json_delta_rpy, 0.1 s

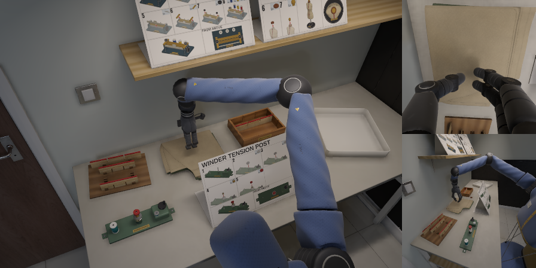R 867 -142 93, -3 0 -100, -100 6 3, 16, tips 0 -19 176, 15 19 178, -15 18 178. Base. Camera -87 212 1184, 64 -28 -71, -40 -92 0

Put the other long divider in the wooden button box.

{"arm": {"position": {"x": 1.9, "y": 22.3, "z": -0.5}}}
